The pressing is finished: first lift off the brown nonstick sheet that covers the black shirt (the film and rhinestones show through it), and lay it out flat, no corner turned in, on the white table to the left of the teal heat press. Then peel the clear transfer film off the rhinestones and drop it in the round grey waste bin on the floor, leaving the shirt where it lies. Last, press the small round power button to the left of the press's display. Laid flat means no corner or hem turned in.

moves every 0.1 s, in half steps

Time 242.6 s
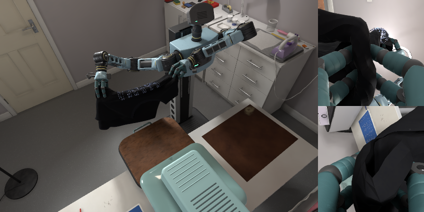C549 R401705457500561421500579561001t518495632i519512632m481510632r481494632e437720547 L503706495420519443484402489000t518500628i519484629m481482630r481500628e617663536

R502574500e519590460 L502584502e491560458
R504572498e523584455 L506580498e493560462
R506568494502498500500e525578451 L508578496e495560468
R508562490e527568449 L510572492e499556472
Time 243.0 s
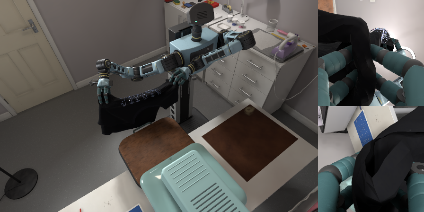C549 R402717457500561421500579561001t518495632i519512632m481510632r481494632e441735540 L504720494420519443484402489000t518500628i519484629m481482630r481500628e616673529

R510556488e527562449 L508566492e499552476
R510548488e527552453 L508556490e498544482
R508538490e523542457 L508546492e500536486
R506524494500498500500e515526470 L508530496e500524492
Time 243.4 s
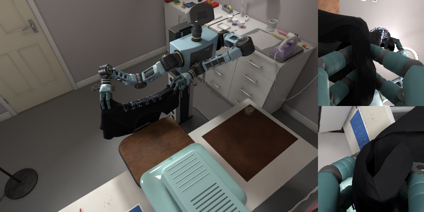C549 R403726454500561421500579561001t518495632i519512632m481510632r481494632e445745532 L505729492420519443484402489000t518500628i519484629m481482630r481500628e616682526

Re506512484 Le500512496
hold
hold
hold
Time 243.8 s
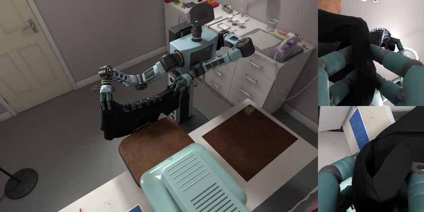C549 R403726454501561421500579561001t518495632i519512632m481510632r481494632e446746530 L505730492420519443484402489000t518500628i519484629m481482630r481500628e617683525

hold
hold
hold
hold
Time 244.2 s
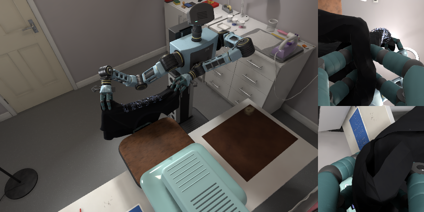C549 R403726454501561421500579561001t518495632i519512632m481510632r481494632e446746530 L505730492420519443484402489000t518500628i519484629m481482630r481500628e617683525

hold
hold
hold
hold
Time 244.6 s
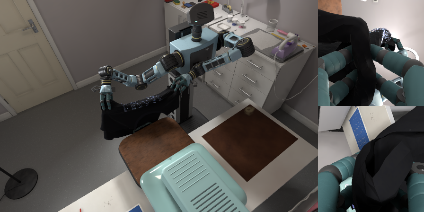C549 R403726454501561421500579561001t518495632i519512632m481510632r481494632e446746530 L505730492420519443484402489000t518500628i519484629m481482630r481500628e617683525

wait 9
R508498486498498500500 L506500492
R517500470498496500500 L510500480500502500500
R525500451498492500500 L519504466
R531502439496490502500e499498472 L523506459
